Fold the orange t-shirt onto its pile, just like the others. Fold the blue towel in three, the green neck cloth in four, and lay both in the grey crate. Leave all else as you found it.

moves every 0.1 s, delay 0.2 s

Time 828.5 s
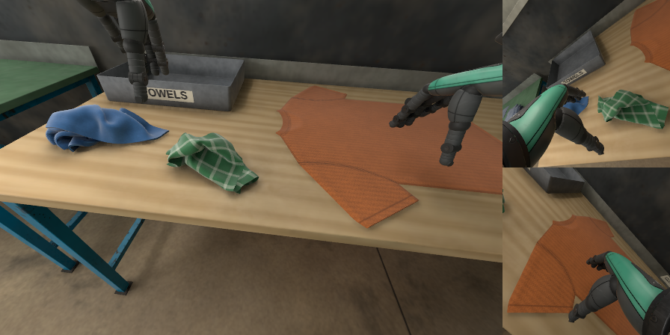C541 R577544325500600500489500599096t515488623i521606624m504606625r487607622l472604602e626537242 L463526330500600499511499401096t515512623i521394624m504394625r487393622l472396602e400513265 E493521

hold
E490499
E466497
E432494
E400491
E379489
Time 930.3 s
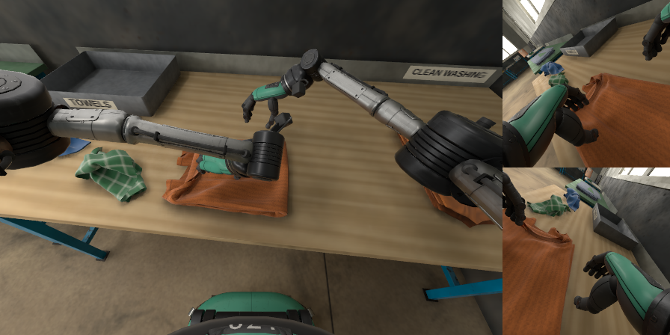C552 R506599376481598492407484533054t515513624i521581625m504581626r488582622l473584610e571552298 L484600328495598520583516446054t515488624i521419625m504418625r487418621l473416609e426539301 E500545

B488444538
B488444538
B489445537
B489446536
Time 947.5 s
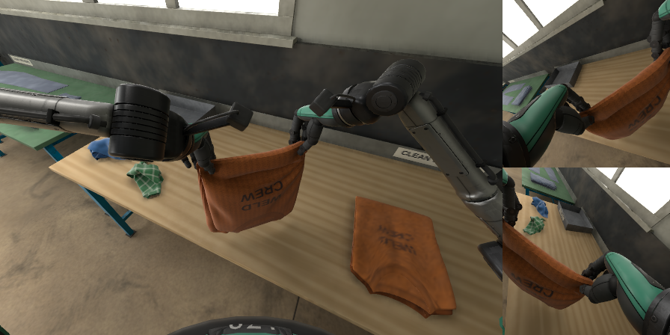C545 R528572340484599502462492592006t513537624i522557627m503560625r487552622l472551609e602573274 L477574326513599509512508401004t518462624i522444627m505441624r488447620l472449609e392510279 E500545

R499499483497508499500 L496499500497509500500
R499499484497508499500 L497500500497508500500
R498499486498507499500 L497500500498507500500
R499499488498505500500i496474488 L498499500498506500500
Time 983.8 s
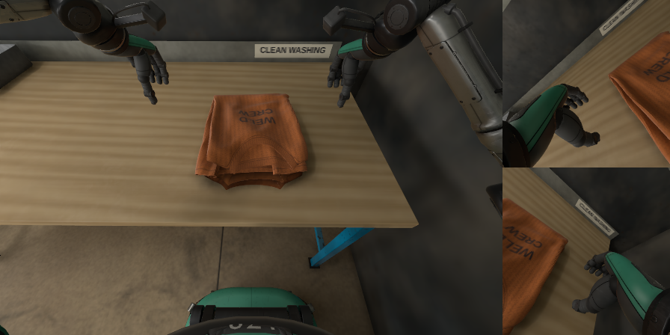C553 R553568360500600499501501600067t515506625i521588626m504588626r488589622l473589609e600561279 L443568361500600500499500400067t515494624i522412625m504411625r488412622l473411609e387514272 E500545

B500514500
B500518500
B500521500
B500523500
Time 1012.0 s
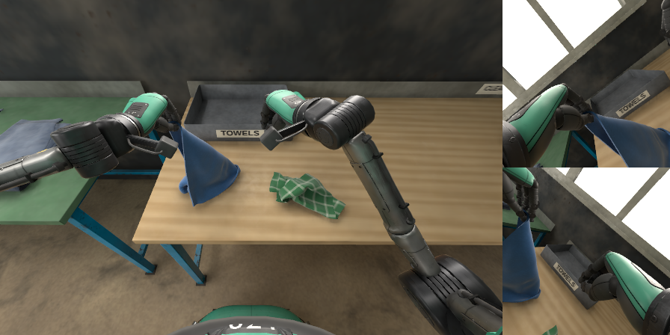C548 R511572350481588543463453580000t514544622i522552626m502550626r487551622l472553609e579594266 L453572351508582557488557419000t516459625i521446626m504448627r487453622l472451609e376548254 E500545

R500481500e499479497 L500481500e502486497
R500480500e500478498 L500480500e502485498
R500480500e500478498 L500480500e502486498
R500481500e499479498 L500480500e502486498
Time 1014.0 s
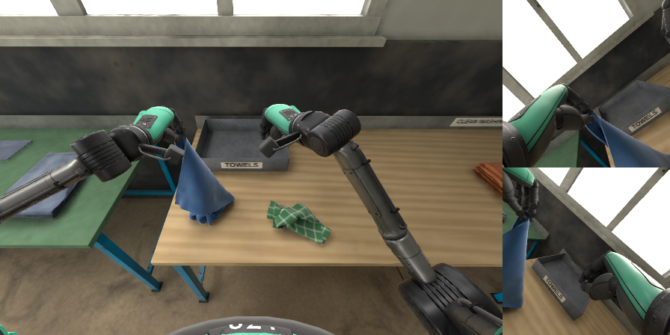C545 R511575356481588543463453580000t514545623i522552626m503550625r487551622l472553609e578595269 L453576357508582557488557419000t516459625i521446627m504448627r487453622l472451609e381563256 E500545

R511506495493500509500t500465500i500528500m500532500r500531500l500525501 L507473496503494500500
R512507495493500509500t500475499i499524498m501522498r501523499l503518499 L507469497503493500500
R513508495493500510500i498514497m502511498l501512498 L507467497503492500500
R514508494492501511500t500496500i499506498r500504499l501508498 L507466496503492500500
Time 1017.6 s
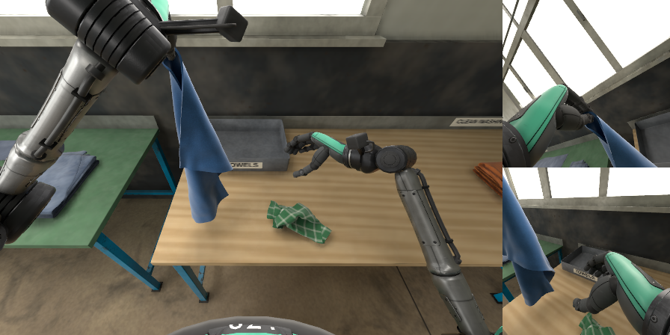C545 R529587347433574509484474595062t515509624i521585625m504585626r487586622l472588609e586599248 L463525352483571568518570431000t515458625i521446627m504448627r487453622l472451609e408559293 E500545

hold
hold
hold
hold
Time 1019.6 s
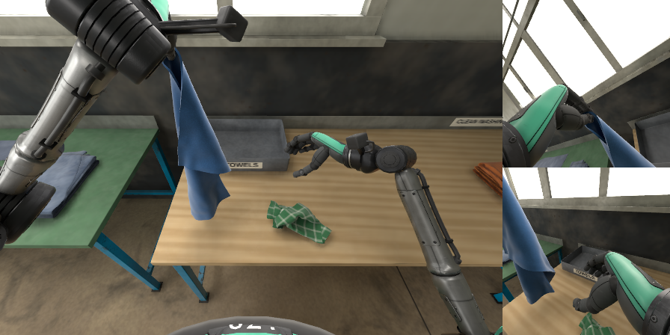C545 R529587347433574509484474595062t515509624i521585625m504585626r487586622l472588609e586599248 L463525352483571568518570431000t515458625i521446627m504448627r487453622l472451609e408559293 E500545

hold
hold
hold
hold
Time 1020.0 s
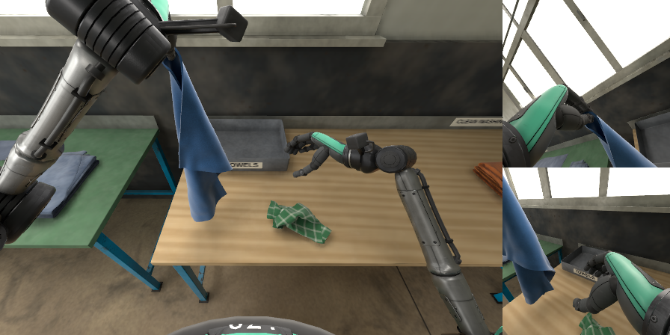C545 R529587347433574509484474595062t515509624i521585625m504585626r487586622l472588609e586599248 L463525352483571568518570431000t515458625i521446627m504448627r487453622l472451609e408559293 E500545

hold
hold
hold
hold
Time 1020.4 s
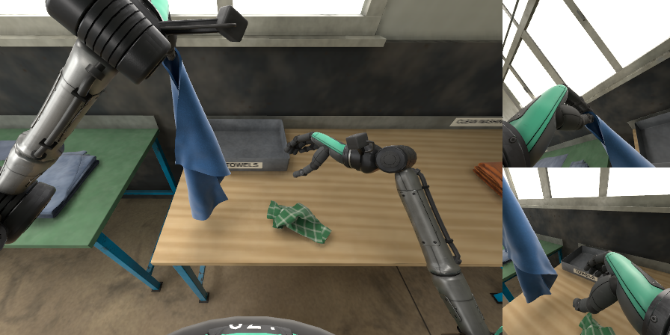C545 R529587347433574509484474595062t515509624i521585625m504585626r487586622l472588609e586599248 L463525352483571568518570431000t515458625i521446627m504448627r487453622l472451609e408559293 E500545

hold
hold
hold
hold
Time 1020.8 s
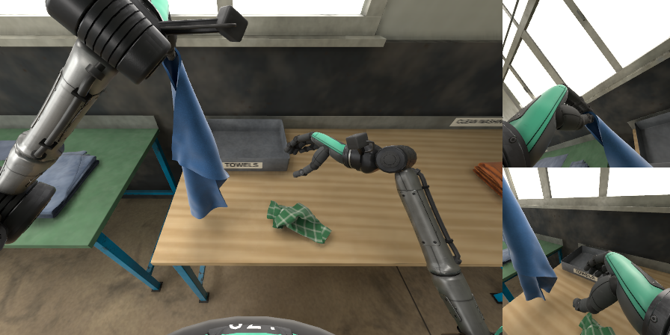C545 R529587347433574509484474595062t515509624i521585625m504585626r487586622l472588609e586599248 L463525352483571568518570431000t515458625i521446627m504448627r487453622l472451609e408559293 E500545

hold
hold
hold
hold
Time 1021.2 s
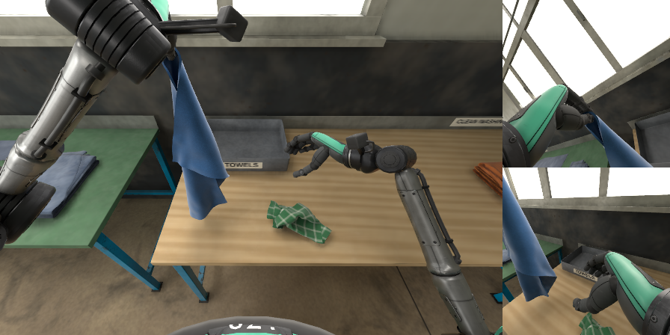C545 R529587347433574509484474595062t515509624i521585625m504585626r487586622l472588609e586599248 L463525352483571568518570431000t515458625i521446627m504448627r487453622l472451609e408559293 E500545

hold
hold
hold
hold
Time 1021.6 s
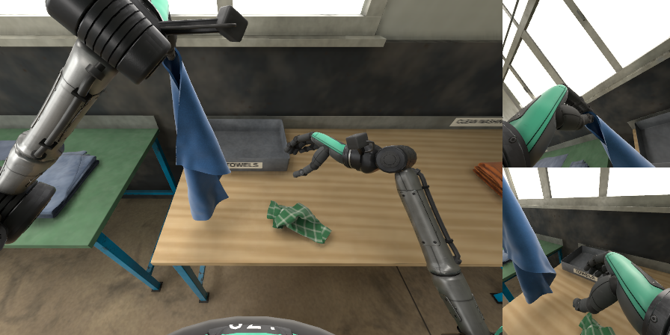C545 R529587347433574509484474595062t515509624i521585625m504585626r487586622l472588609e586599248 L463525352483571568518570431000t515458625i521446627m504448627r487453622l472451609e408559293 E500545

hold
hold
hold
hold
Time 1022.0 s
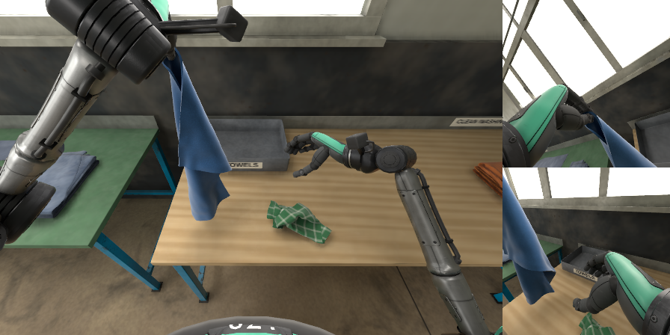C545 R529587347433574509484474595062t515509624i521585625m504585626r487586622l472588609e586599248 L463525352483571568518570431000t515458625i521446627m504448627r487453622l472451609e408559293 E500545

hold
hold
hold
hold
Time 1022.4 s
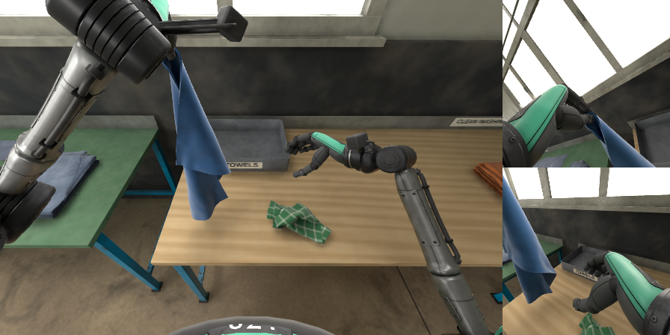C545 R529587347433574509484474595062t515509624i521585625m504585626r487586622l472588609e586599248 L463525352483571568518570431000t515458625i521446627m504448627r487453622l472451609e408559293 E500545

hold
hold
hold
hold
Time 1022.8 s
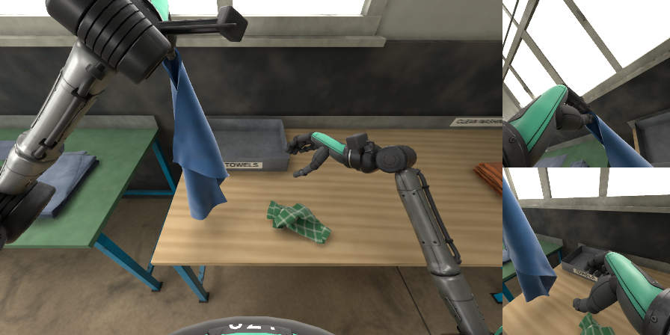C545 R529587347433574509484474595062t515509624i521585625m504585626r487586622l472588609e586599248 L463525352483571568518570431000t515458625i521446627m504448627r487453622l472451609e408559293 E500545

hold
hold
hold
hold
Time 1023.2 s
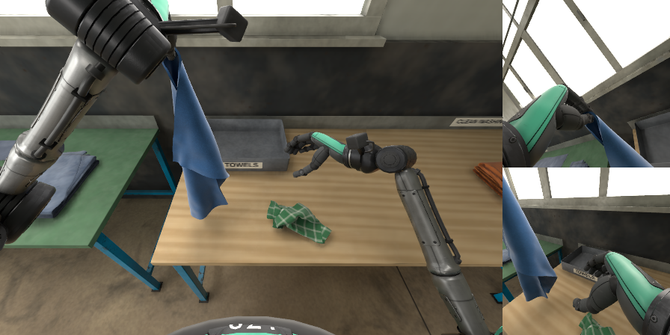C545 R529587347433574509484474595062t515509624i521585625m504585626r487586622l472588609e586599248 L463525352483571568518570431000t515458625i521446627m504448627r487453622l472451609e408559293 E500545

hold
hold
hold
hold
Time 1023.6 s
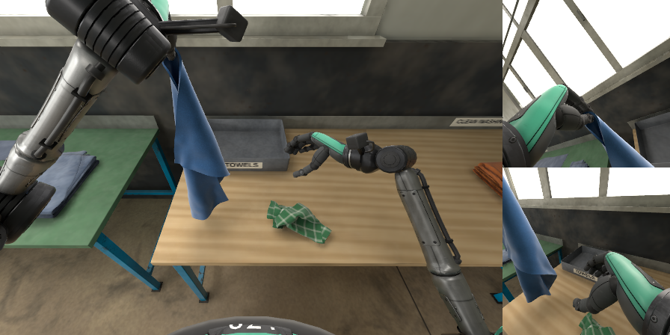C545 R529587347433574509484474595062t515509624i521585625m504585626r487586622l472588609e586599248 L463525352483571568518570431000t515458625i521446627m504448627r487453622l472451609e408559293 E500545

hold
hold
hold
hold
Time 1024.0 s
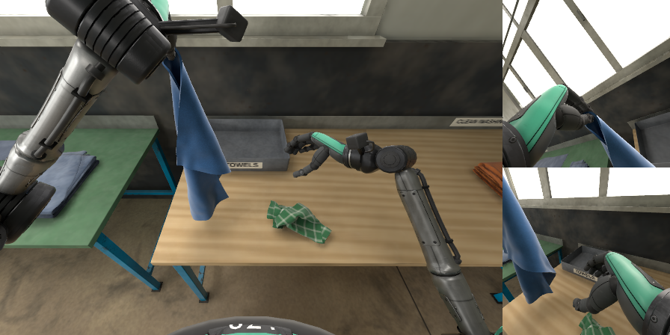C545 R529587347433574509484474595062t515509624i521585625m504585626r487586622l472588609e586599248 L463525352483571568518570431000t515458625i521446627m504448627r487453622l472451609e408559293 E500545

L501500501500498500500
L501500502500496500500
L501500503500495500500
L501500503500496500500
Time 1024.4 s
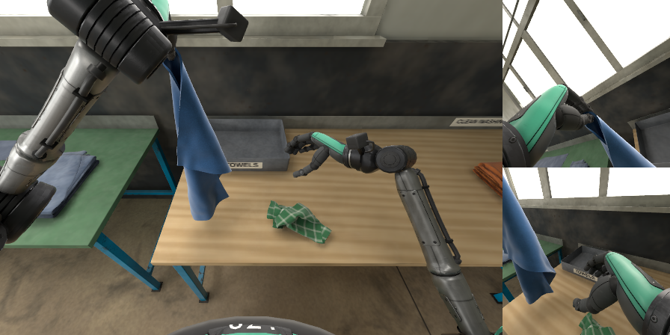C545 R529587347433574509484474595062t515509624i521585625m504585626r487586622l472588609e586599248 L464525352481571568520570432000t515458625i521446627m504448627r487453622l472451609e409559294 E500545

L500500503499495500500
R500500499 L500500503499494500500
L501501504500494500500
L501500504500494500500
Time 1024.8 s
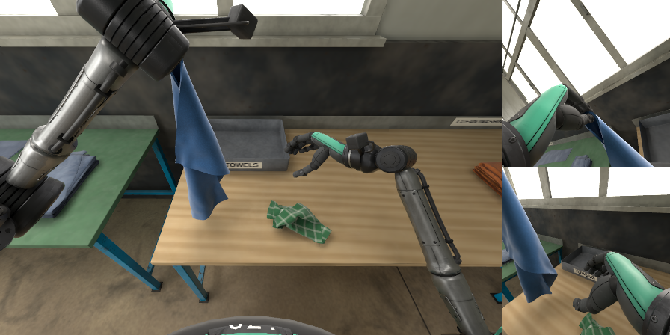C545 R529587347433574509484474595062t515509624i521585625m504585626r487586622l472588609e586599248 L463525354477572566524570433000t515458625i521446627m504448627r487453622l472451609e411558296 E500545

L501500504500494500500e517508505
L501500505500494499500e527520504
L501502506500493499500e530522502
L501502505500492500500e529518501
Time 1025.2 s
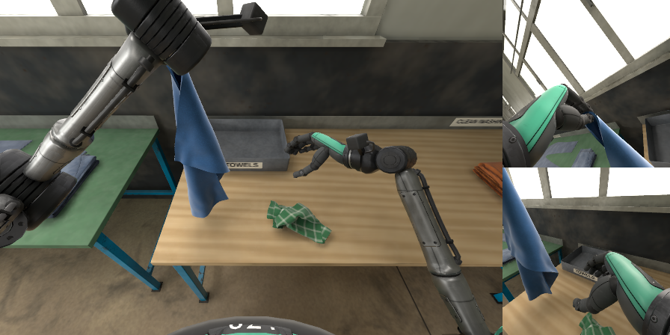C545 R529588346433574509484474595062t515509624i521585625m504585626r487586622l472588609e586599248 L464526355472572564530570435000t515458625i521446627m504448627r487453622l472451609e417558298 E500545

L500501505500492500500e526513501
L500501505499492500500e523510501
L500501506499492500500e522507501
L501501506500492500500e520505501
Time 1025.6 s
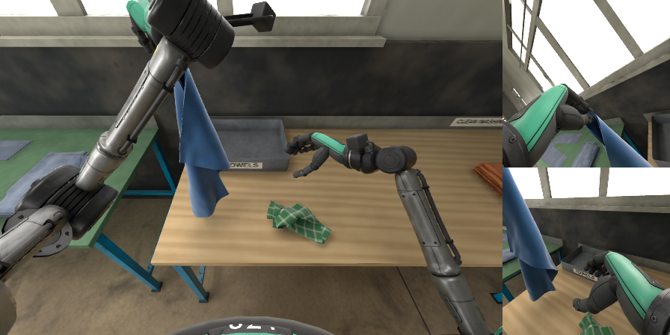C545 R529588346433574509484474595062t515509624i521585625m504585626r487586622l472588609e586599248 L463527358465573559539569439000t515458625i521446627m504448627r487453622l472451609e431567299 E500545

L501501506500492500500e519504501
L501501506500492500500e519503501
L501501506500492500500e518501500
L501501506500492500500e517500500
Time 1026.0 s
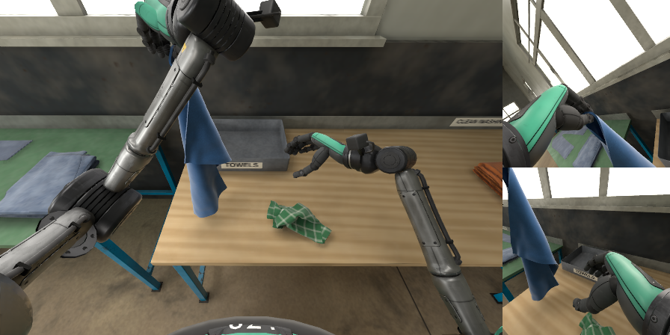C545 R529588346433574509484474595062t515509624i521585625m504585626r487586622l472588609e586599248 L464527360459573555545568442000t515458625i521446627m504448627r487453622l472451609e438569299 E500545

L501501506500491499500e517499501
L500502506500491499500e517499501
L500500506500492500500e516498500
L501500506499492500500e516496500
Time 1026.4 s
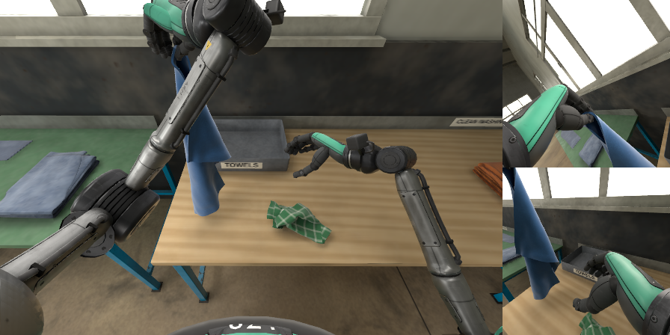C545 R529588346433574509484474595062t515509624i521585625m504585626r487586622l472588609e586599248 L464528363453574549553568448000t515458625i521446627m504448627r487453622l472451609e446569299 E500545

L501501506499491500500e516496500
L501502506500491500500e515496501
L501501506500492500500e514495501
L501500506500492499500e514494500
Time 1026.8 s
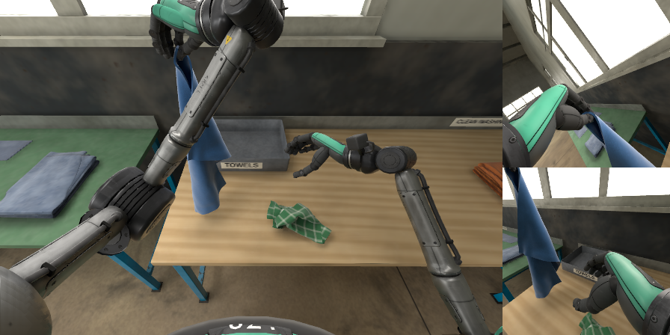C545 R529588346433574509484474595062t515509624i521585625m504585626r487586622l472588609e586599248 L464528365447574541559567455000t515458625i521446627m504448627r487453622l472451609e453568299 E500545

L500500506500492499500e514493500
L500501506500492500500e513494500
L500501506500493500500e512494500
L501501505499493500500e513492500
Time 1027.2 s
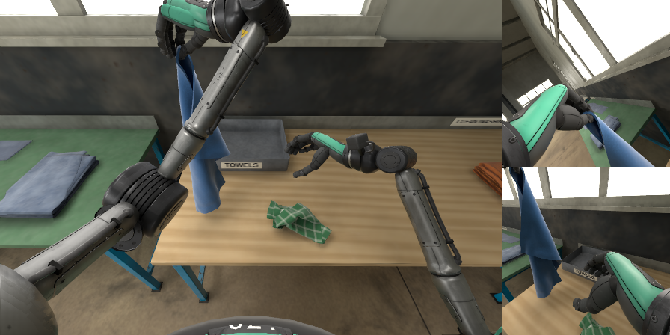C545 R529588346433574509484474595062t515509624i521585625m504585626r487586622l472588609e586599248 L464529368443575533566566464000t515458625i521446627m504448627r487453622l472451609e461564299 E500545

L501501505499493500500e513491500
L500501505500493499500e512491500
L500500505500493499500e512490500
L500500505500493500500e512489500
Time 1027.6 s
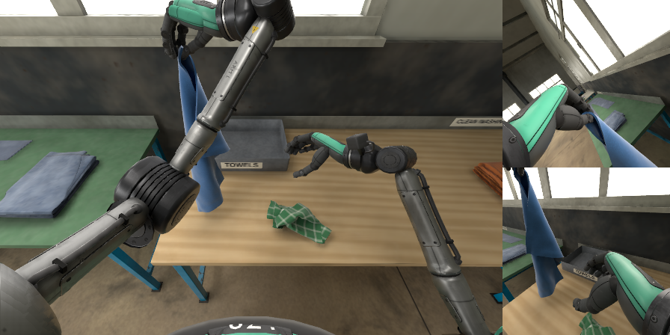C545 R529588346433574509484474595062t515509624i521585625m504585626r487586622l472588609e586599248 L464529370440575527569566470000t515458625i521446627m504448627r487453622l472451609e465562299 E500545

L501501505500494500500e511490500
L501501505500494500500e510489500
L500501504500494500500e509489500
L500500504500495500500e509488501
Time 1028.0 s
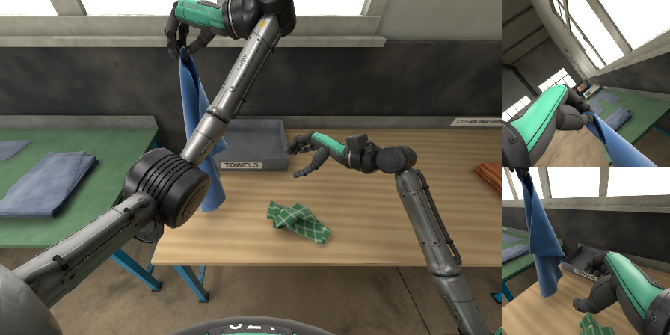C545 R529588346433574509484474595062t515509624i521585625m504585626r487586622l472588609e586599248 L464530372438576521572565477000t514458625i521446627m504448627r487453622l472451609e470557299 E500545

L500500504500495499500e508488500
L500500503500496500500e508489501
L500500503499496500500e507489499
L500500503500497500500
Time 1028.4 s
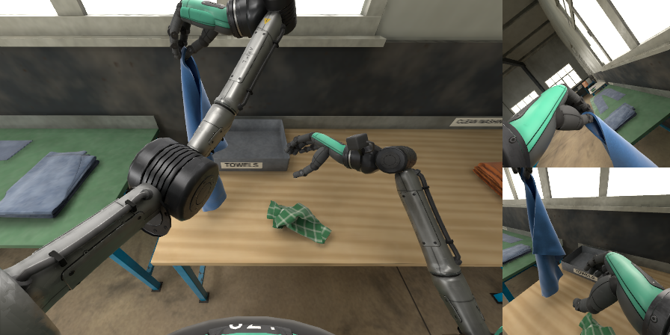C545 R529588346433574509484474595062t515509624i521585625m504585626r487586622l472588609e586599248 L464530374437576515574565483000t514458625i521446627m504448627r487453622l472451609e474552299 E500545

L500500501500498500500
hold
L500500500
hold
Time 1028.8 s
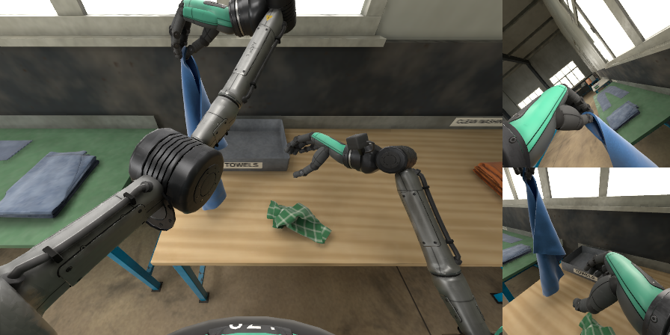C545 R529588346433574509484474595062t515509624i521585625m504585626r487586622l472588609e586599248 L464530375436576512575565486000t514458625i521446627m504448627r487453622l472451609e475548299 E500545

hold
hold
hold
hold
hold
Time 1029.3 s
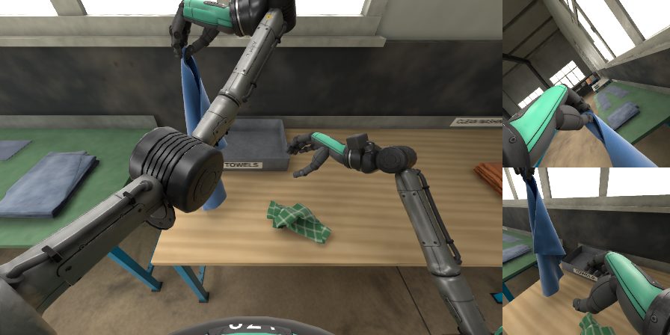C545 R529588346433574509484474595062t515509624i521585625m504585626r487586622l472588609e586599248 L464531375436576512575565486000t514458625i521446627m504448627r487453622l472451609e476548299 E500545

hold
hold
hold
hold
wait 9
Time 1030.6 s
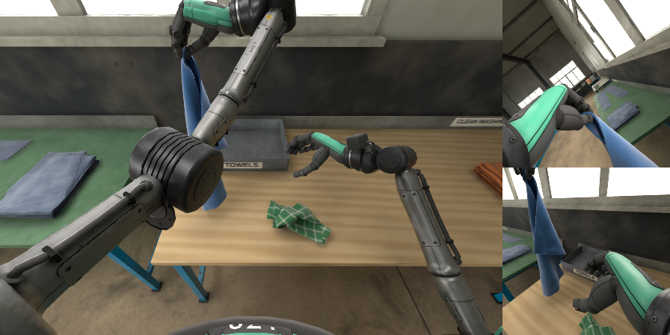C545 R529588346433574509484474595062t515509624i521585625m504585626r487586622l472588609e586599248 L464531375436576512575565486000t514458625i521446627m504448627r487453622l472451609e475548299 E500545

hold
hold
hold
hold
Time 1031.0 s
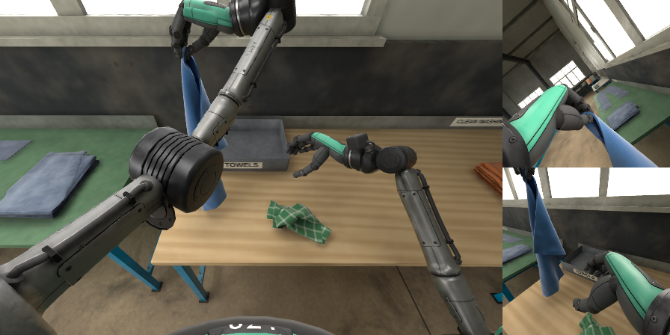C545 R529588346433574509484474595062t515509624i521585625m504585626r487586622l472588609e586599248 L464531375436576512575565486000t514458625i521446627m504448627r487453622l472451609e475548299 E500545

hold
R500500500e518490501
Re536479502
Re541473503
Re538471503
Re534468504
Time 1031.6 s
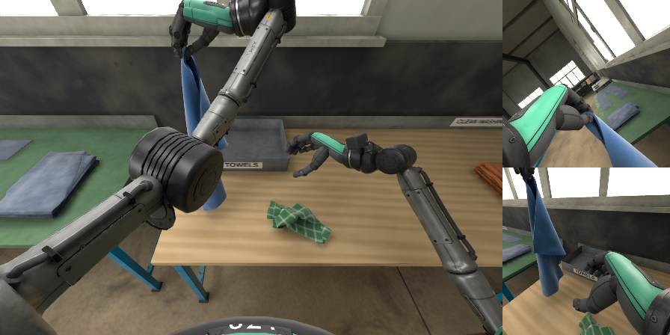C545 R529588347434574509484475595061t515509624i521585625m504585626r487586622l472588609e598592249 L464531375436576512575565486000t514458625i521446627m504448627r487453622l472451609e476548299 E500545

Re531467505
Re527466506
R501500500e524467506
R501499500e520467507
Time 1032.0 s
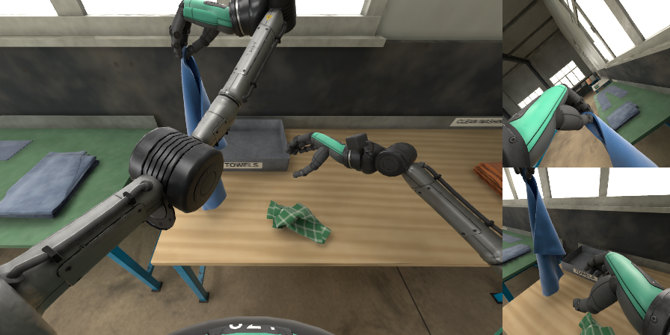C545 R529588347434574509484475595062t515509624i521585625m504585626r487586622l472588609e609581250 L464531375436576512575565486000t514458625i521446627m504448627r487453622l472451609e475548299 E500545

Re516469507
Re513471507
Re510475506
Re508477506
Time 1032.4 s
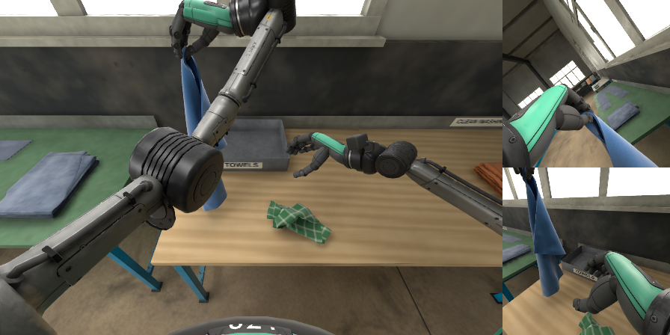C545 R529588347433574509484475596062t515509624i521585625m504585626r487586622l472588609e617568253 L464531375436576512575565486000t514458625i521446627m504448627r487453622l472451609e475548299 E500545

Re507478505
Re505480505
Re504482505
Re503483505
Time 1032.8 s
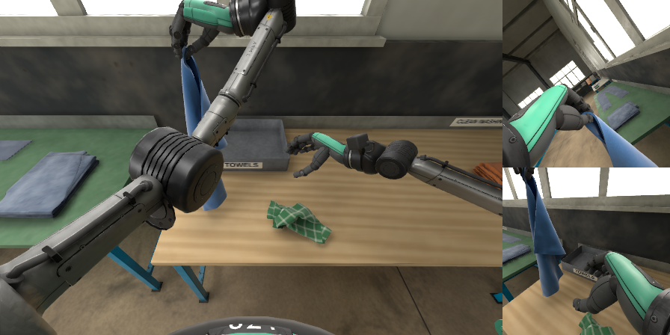C545 R529588347433574509484475596062t515509624i521585625m504585626r487586622l472588609e621557256 L464531375436576512575565486000t514458625i521446627m504448627r487453622l472451609e476548299 E500545

Re503484504
Re502485504
Re501485505
Re501486504
